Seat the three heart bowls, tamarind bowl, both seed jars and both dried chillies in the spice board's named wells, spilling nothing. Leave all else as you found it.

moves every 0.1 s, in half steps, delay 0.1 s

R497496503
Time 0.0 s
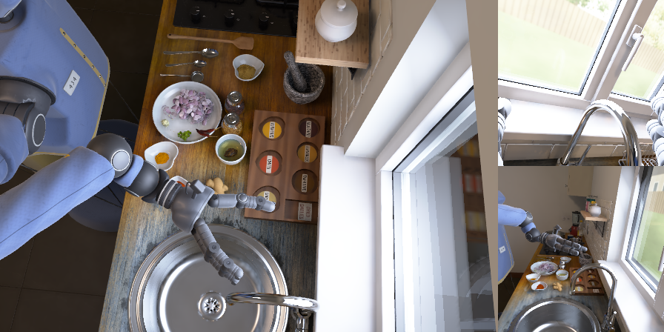C570 R507734297588510454459470414152t500408677i515590678m485590678e362683261

R497492503
R497482503e497502488
R498466505e499484487
R498452505e497472488
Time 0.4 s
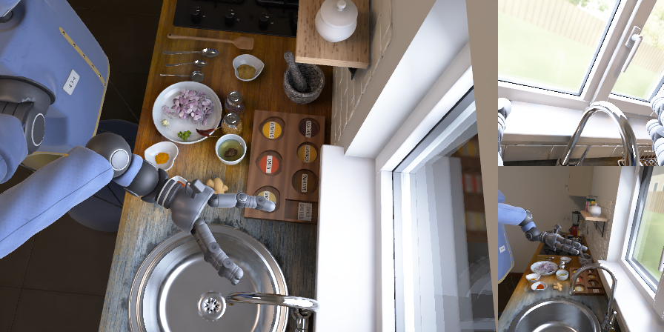C570 R506732297588510454459470414152t500408677i515590678m485590678e362682261

R498444505e492472488
R497442503e490474487
R497450503e492476486
R497456503e496476486
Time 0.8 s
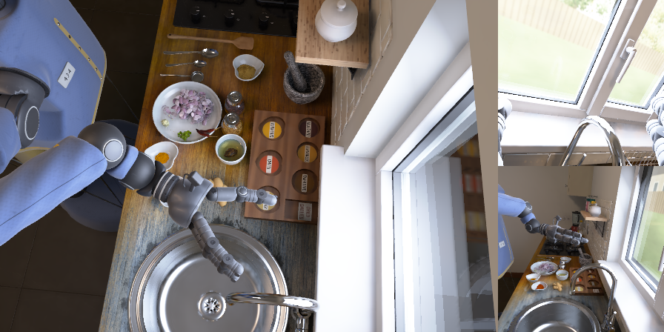C570 R506721297588510454459470414152t500408677i515590678m485590678e361672261

R499454503e496476486
R499452503e496474486
R497452503e496472486
R496452506e496472486
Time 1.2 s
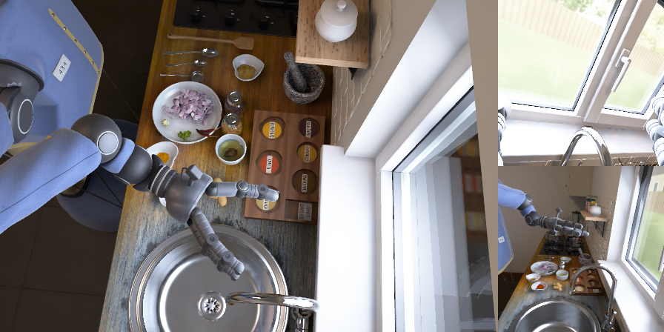C570 R507712297588510454459470414152t500408677i515590678m485590678e361663261

R498456505e498474486
R497468503e502478486
R497482503
hold
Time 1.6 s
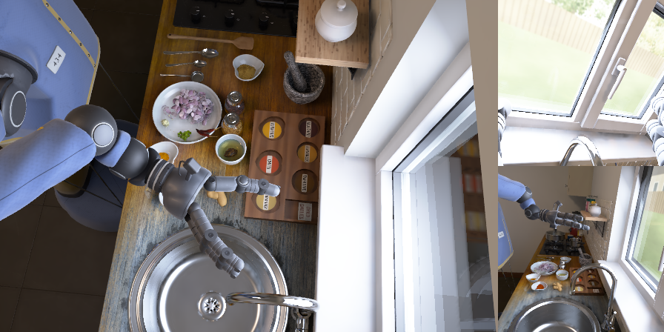C570 R506704297588510454459470414152t500408677i515590678m485590678e362653261

hold
R497494503
hold
hold
B495499500
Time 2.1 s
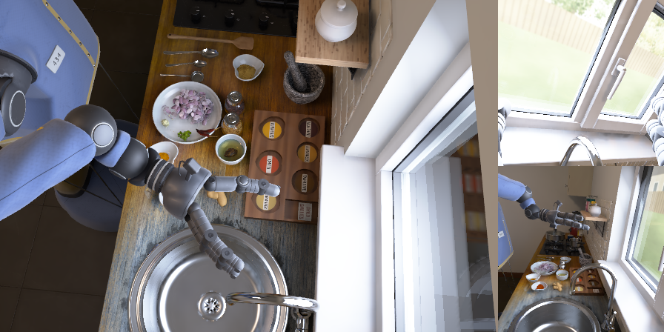C570 R507704297588510454459470414152t500408677i515590678m485590678e362653261

B484498500
B471496500
B460494500
B450492500
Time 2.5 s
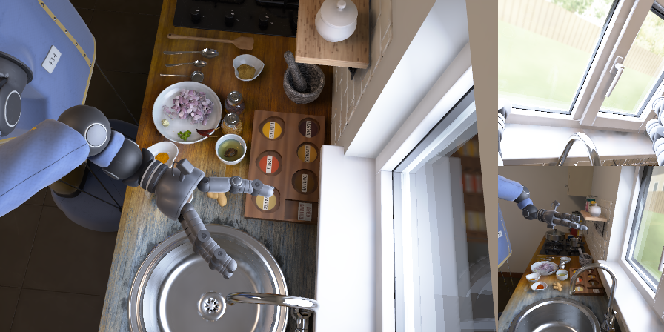C570 R501705297588510454459469414152t500408677i515590678m485590678e355653261

B442491500
B437491500
B436491500
B437491499
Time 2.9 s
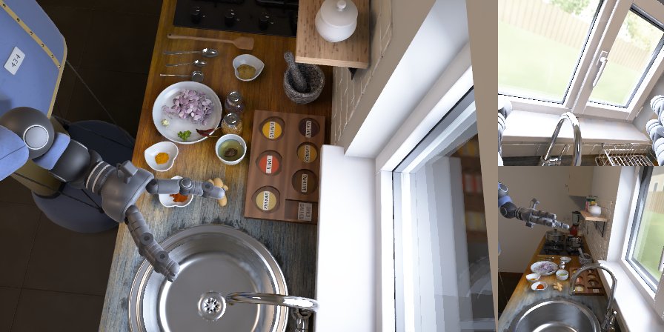C570 R479704296588510454459470414152t500408677i515590678m485590678e331653260

B441491499
B449492500
B459494500
B471496499
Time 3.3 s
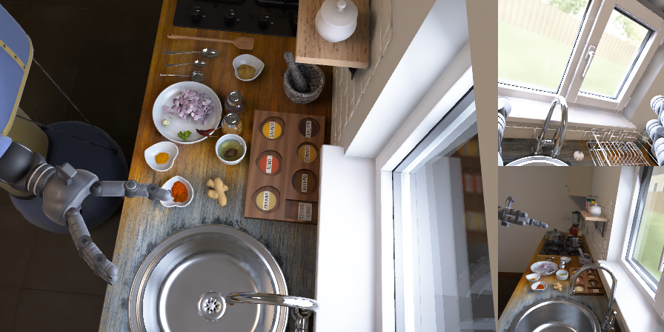C570 R451704294588510454459470414152t500408677i515590678m485590678e307653259

B484498500
hold
hold
hold
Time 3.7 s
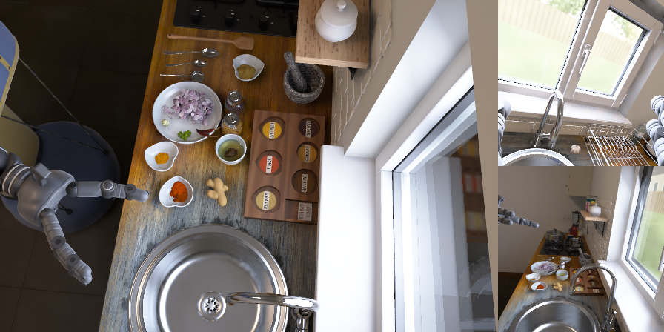C570 R443704294589510455459470414152t500408677i515590678m485590678e299652258

hold
hold
hold
hold
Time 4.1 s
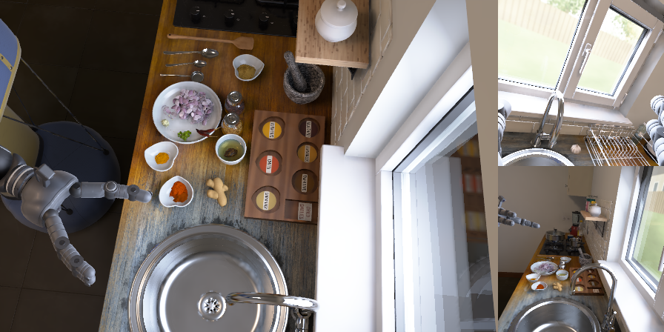C570 R444704294588510454459470414152t500408677i515590678m485590678e299653258

hold
hold
hold
hold
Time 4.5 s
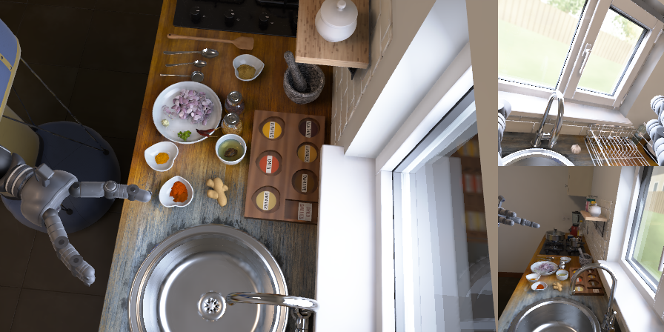C570 R444704294588510454459470414152t500408677i515590678m485590678e299653258

hold
R496498502
R495498498
R493498494500502500500
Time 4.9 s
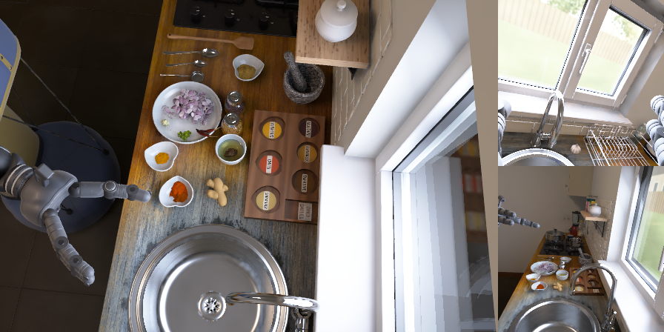C570 R443704294588510454459470414152t500408677i515590678m485590678e299653258

R491500491503502501500
R488502488503504501500
R486502484e478528481
R485502482503504501500e476530480
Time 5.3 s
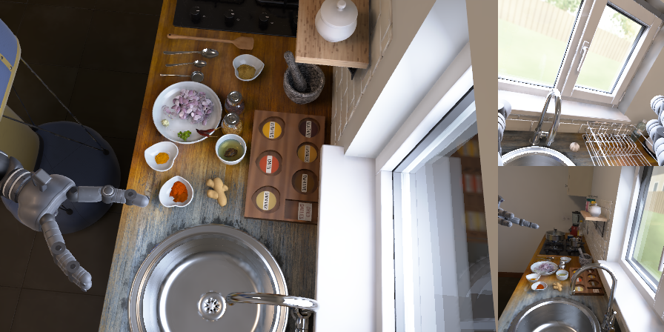C570 R442705291588511453458470414152t500408677i515590678m485590678e297655256

R485502481e474536477
R483506477503504501500
R482506475504504500500
R482510475505506502500e471542474
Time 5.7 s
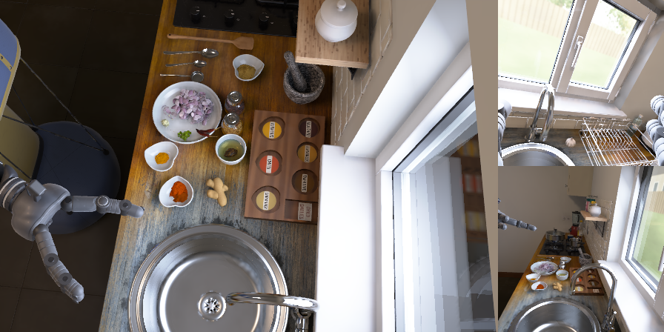C570 R440706287587512452456471415152t500408677i515590678m485590678e292659254

R481510473505506502500e471538480
R481510473505506502500e470542476
R481514473505504502500e470552472
R480518474505504502500
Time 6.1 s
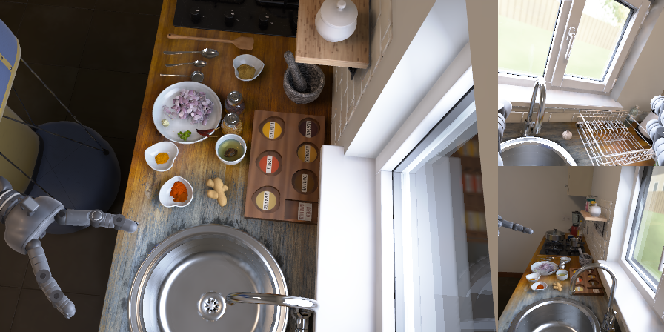C570 R436709280585515449454474415152t500408677i515590678m485590678e287665251

R480520474508504503500
R480522474508504503500e471562474
R483524477508504503500e474556477
R483526481508504503500e478562475
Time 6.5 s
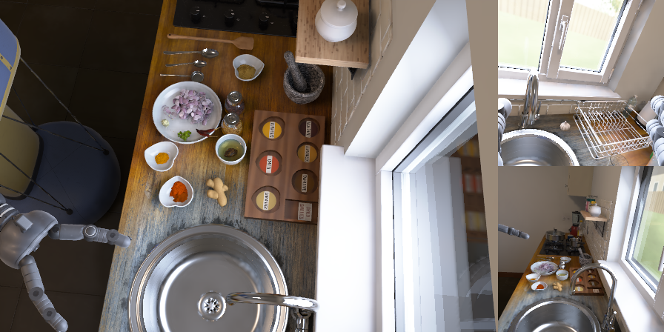C570 R432715273583520448452478415152t500408677i515590678m485590678e281674246

R485528482509502505500e480570474
R486532484509502505500e479574472
R488532488511502504500e481576471
R490536493511500504500e486580473
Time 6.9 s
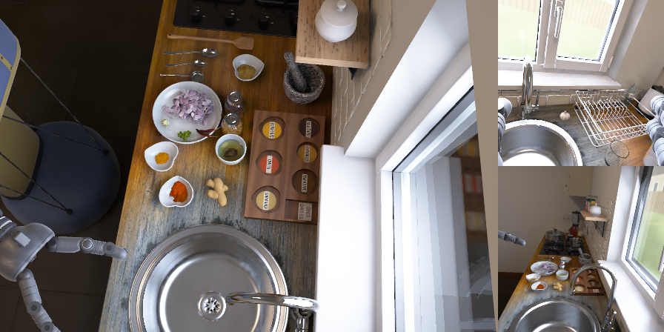C570 R429721268582525448451482415152t500408677i515590678m485590678e277684242

R495536498511500504500
R497536503509498505500
R499536507509496505500e497582479
R503538512511496504500e501588478
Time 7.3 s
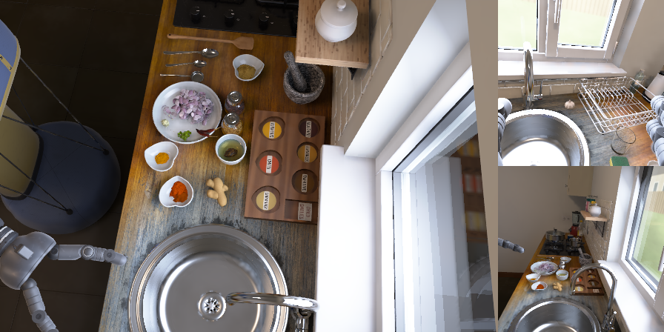C570 R428730266581532451452487413152t500408677i515590678m485590678e275695238

R507538515511496504500e507578481
R510536522509494505500e507566486
R513536529509492505500e510562489
R515534533509492505500e516556491
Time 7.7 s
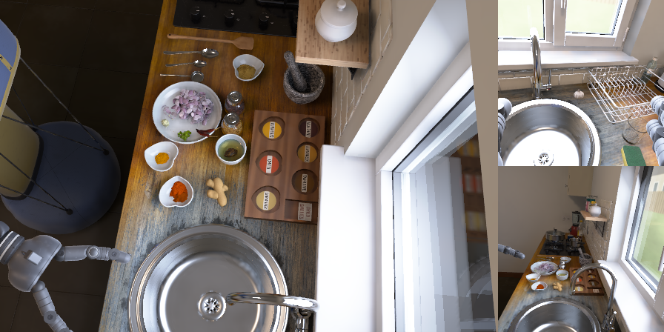C570 R429739268582538457456493410152t500408677i515590678m485590678e277712234

R516532536509492505500e516548493
R519530542509490505500e515536495
R522528545509490505500e516530497
R521526547506490504500e519528498
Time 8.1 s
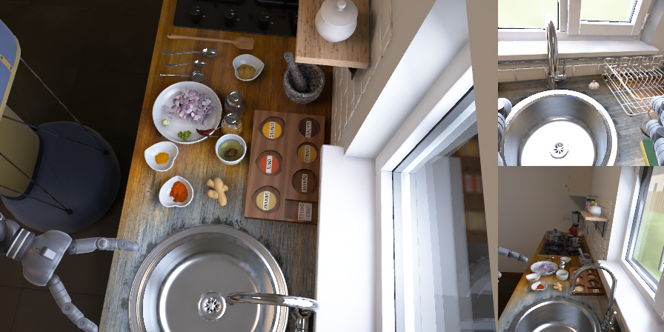C570 R433747275583543465462497407152t500408677i515590678m485590678e284726232

R523522551506488504500
R525522555506486504500e520520500
R525518555506486504500e522516499
R524514557503486503500e522514501
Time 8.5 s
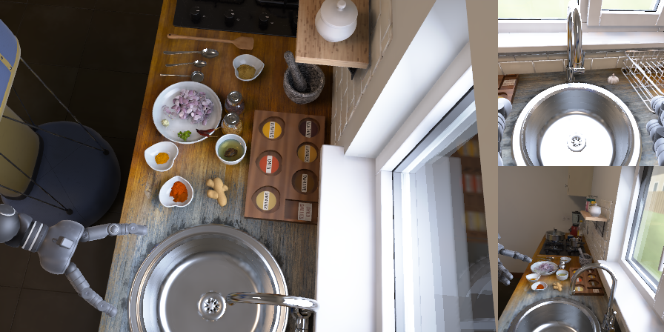C570 R437753283584547473469500405152t500408677i515590678m485590678e292736232

R523514560503486503500e524514500
R521514561504486505500e527512501
R521510561503486503500e525510502
R520506559502486504500e529510502
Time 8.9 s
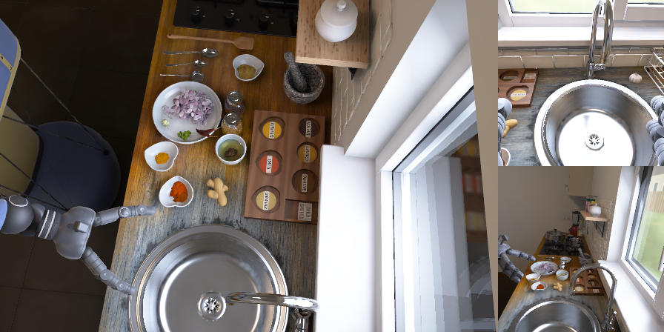C570 R443758296585550484480503402152t500408677i515590678m485590678e301741232

R520504559502486504500e529506502
R519502557501486502500e527506506
R517502556501486502500e521504504
R514500555499486503500e522504501
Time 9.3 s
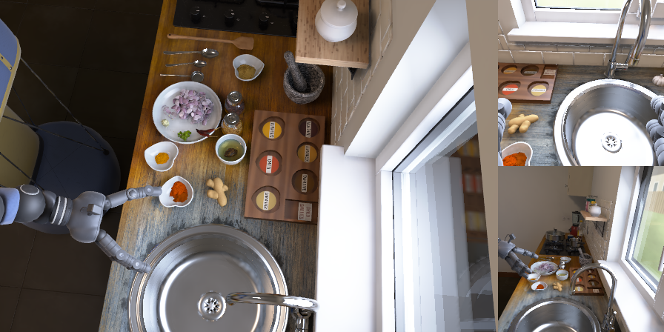C570 R448759308585552493490503401152t500408677i515590678m485590678e311744233

R512498552499488503500e526502504
R511498550499488503500e523504503
R511496548498488501500e520502504
R509498544498490501500e516500502
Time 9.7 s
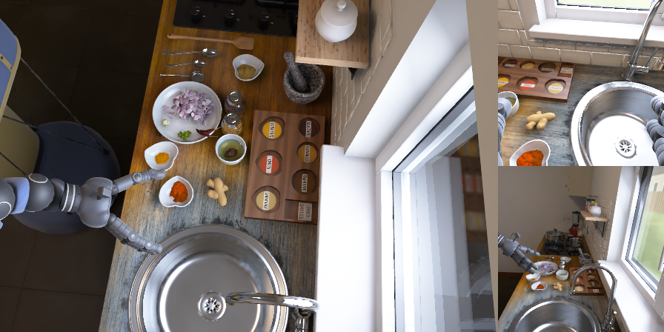C570 R451760318585553500499503400152t500408677i515590678m485590678e320746235

R506496541498490501500e515500504
R507496539498492501500e513496501
R505496535500492500500
R505496531500492500500
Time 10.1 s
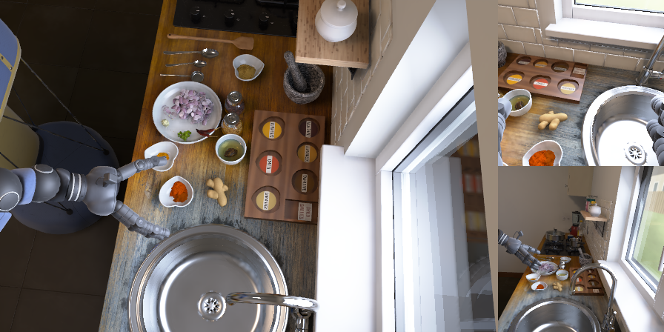C570 R453760327584554506506501400152t500408677i515590678m485590678e327746236

R502496528498494501500
R502496523498494501500e506496504
R501496522e501494502
R500494515500496500500e495496502
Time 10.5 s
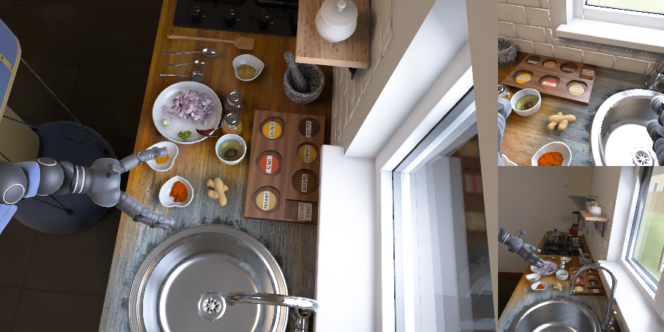C570 R454760332584554509511500401152t500408677i515590678m485590678e331746237

R499494513e491496500
hold
R498496505
hold
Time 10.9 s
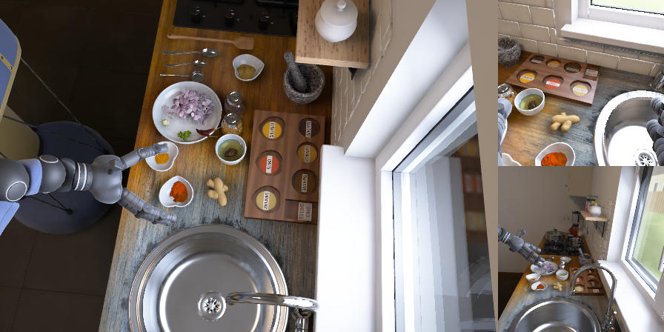C570 R455760334583554511512500401152t500408677i515590678m485590678e332745238

R497496503498500501500
hold
Rt500502500i500498500m500498500
R498502505500502500500t500511500i500489500m500489500
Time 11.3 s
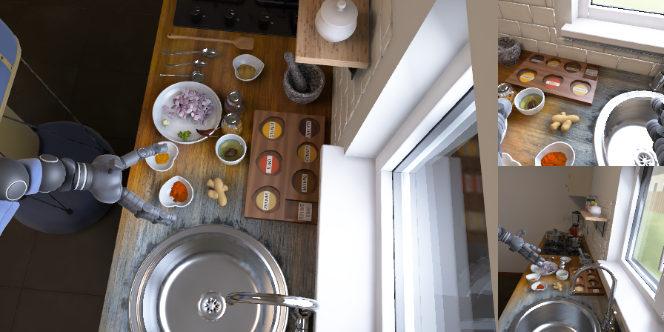C570 R455760334583555510512500401152t500408677i515590678m485590678e333745238

R499508507501506502500t500512500i500488500m500488500
R498518510500514504500t500511499i500489499m500489499e532494508
R498526514500520504500t500508499i500490499m500490499e551484516
R498526514498518505500t500507500i500490500m500490500e552484518
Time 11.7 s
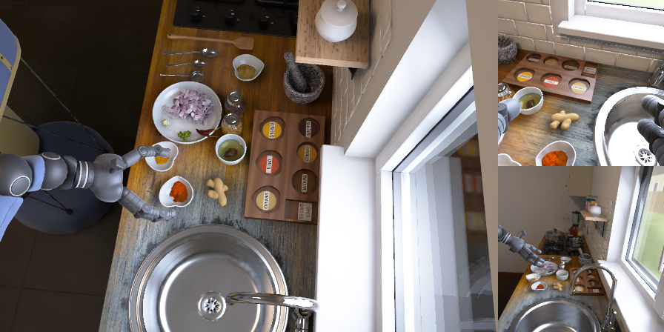C570 R455762335583556507508501400135t500420677i515578678m485578678e337745239

R498518510498514505500t500506500i500495500m500495500e542490516
R497512508499512503500t500506500i500496500m500496500e530484513
R497512508499512503500t500498500i500497500m500497500e524462509
R498512510497510503500t500497500i500498500m500498500
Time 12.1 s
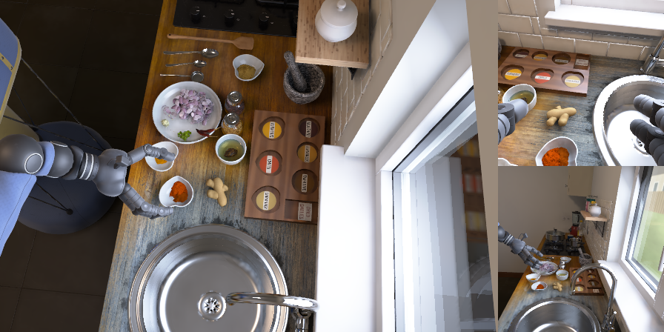C570 R455768336581558498497501400119t500428677i515570678m485570678e347741243

R499512512500510504500t500498500e517432508
R497514508500510504500t500505501i500496501m500496501e510428507
R496514506500512504500t500502500i500499500m500499500e513428509
R495514509500512504500t500503500i500501500m500501500e521428517
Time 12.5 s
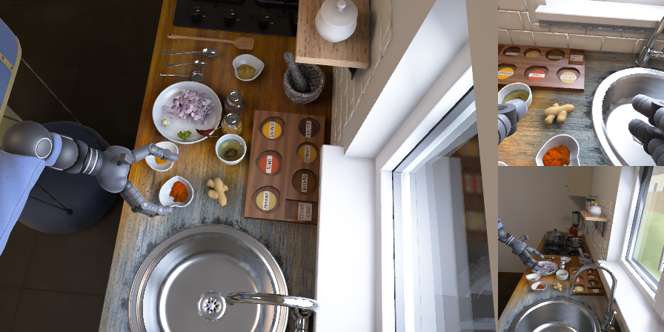C570 R455771338580560491489500401118t500427677i515567678m485567678e353728245

R497514508498512505500e524430520
R498514510498512505500e528420527
R498518510500514504500e532412536
R498522510500516504500e538410544
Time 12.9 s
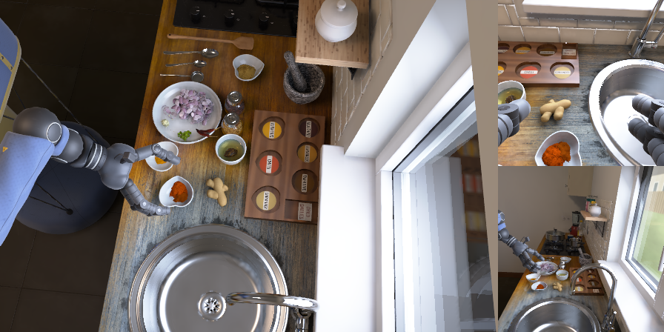C570 R455775339577562485481500402115t500430677i515568678m485568678e360711251

R499526512498518505500e552404562
R497530512499522507500e564396583
R498534514498526510500e572396597
R498536514498526510500e574412605
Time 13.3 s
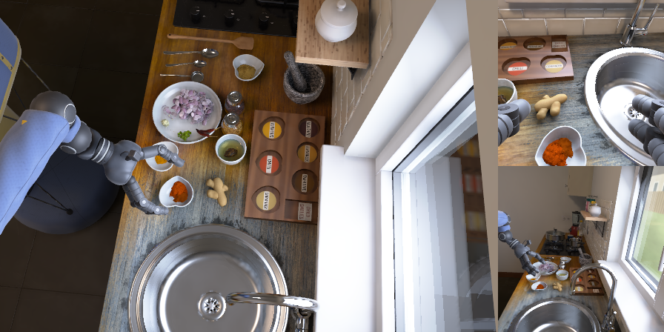C570 R455782340573564475468499405115t500430677i515568678m485568678e371689265

R498536514498526510500e569430605
R498536514499526507500e566448602
R499538513499526507500e562464595
R498538514500526509500e559472596
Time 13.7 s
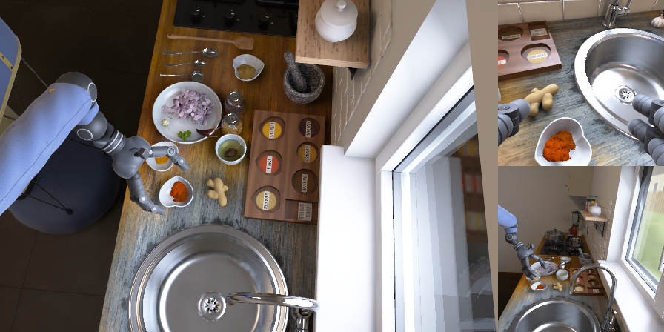C570 R454790342563568462451496413115t500430677i515568678m485568678e387672288

R498538516500526509500e553472597
R498538516500526509500e547476599
R498536514499526507500e542482593
R499534513499524507500e538486588
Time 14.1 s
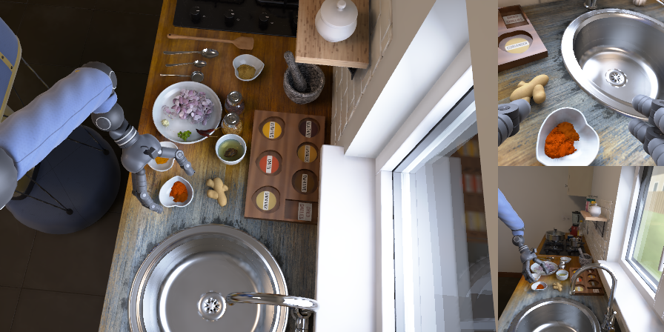C570 R454798344552571452438494422115t500430677i515568678m485568678e398666310

R498528510499520507500e528490571
R499518507500514504500e516492550
R498508505e507496525
R497500503501502502500e502500505
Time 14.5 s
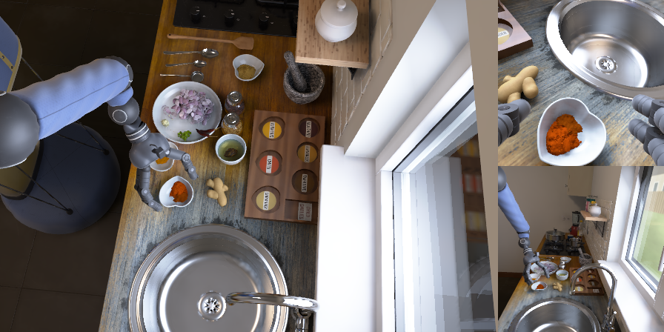C570 R454806346540572444426490434115t500430677i515568678m485568678e404662327

hold
hold
R499498503
hold
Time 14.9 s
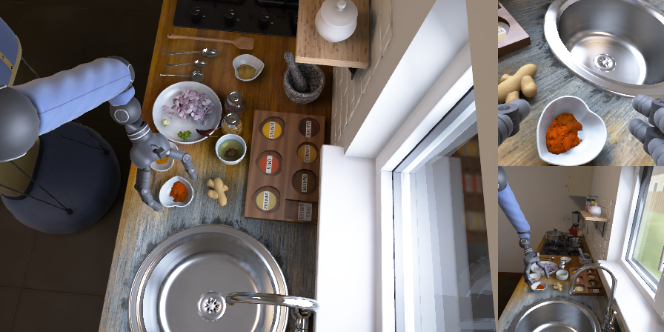C570 R454806346539573444425489434115t500430677i515568678m485568678e405662328

hold
R497494503
hold
R497496503
hold
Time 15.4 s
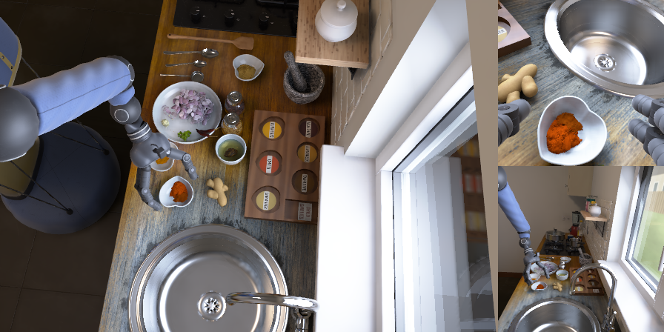C570 R454806346539573444425489434115t500430677i515568678m485568678e404661328

hold
R499504503
R498512505
R499524507
R501534506
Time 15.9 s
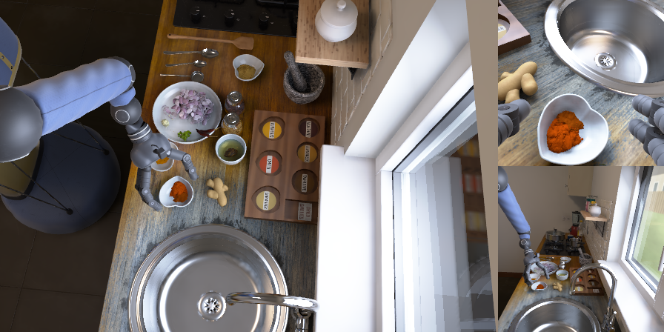C570 R454808347539573444425489435115t500430677i515568678m485568678e405663329

R500540504
R497536503502500499500t500504500i500496500m500496500
R496528502t500511500i500488500m500488500
R498516501t500511500
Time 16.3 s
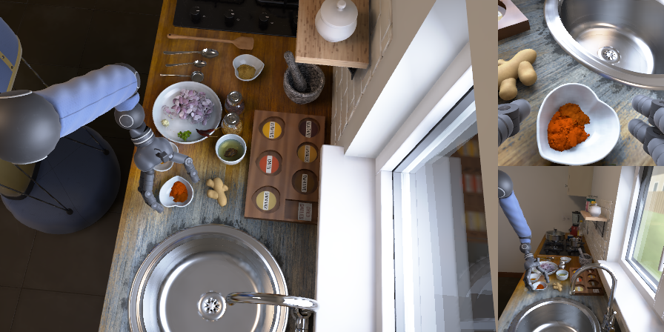C570 R454817347539573444425490435112t500432677i515567678m485567678e410669330

R497506503t500509500i500488500m500488500
R497500503t500505500i500488500m500501500
Rt500492500i500488500
Rt500497500i500501500m500497500
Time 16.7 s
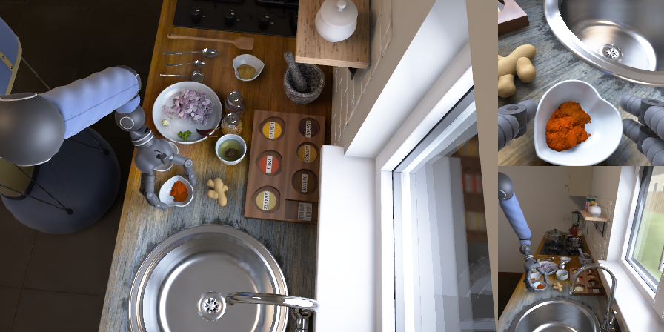C570 R454818347539573444425490435092t500440677i515551678m485559678e411671330

Rt500501500i500501500m500492500
Rt500513500i500496500m500485500
hold
Rt500511499i500492499m500488499
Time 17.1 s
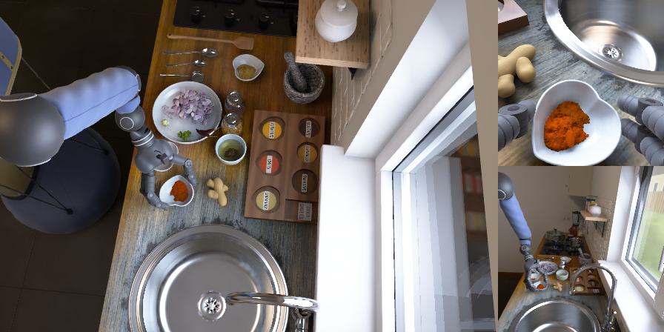C570 R454818347539573444425490434091t500439677i515550678m485555678e411671330

R499494503t500511499i500494499m500487499
R499486503m500486499
R499476503499496498500t500510500e489484496
R502458504499488498500m500485499
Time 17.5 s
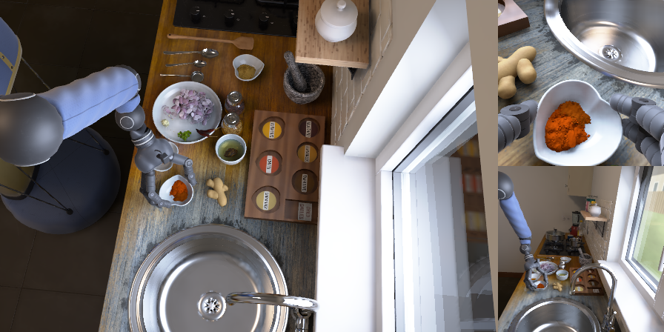C570 R455817347539573444425490434084t500442676i515541677m485556678e411671330

R510442508500480500500
R530438513500472500500
R549446517500464500500
R572464524501456502500e461492434
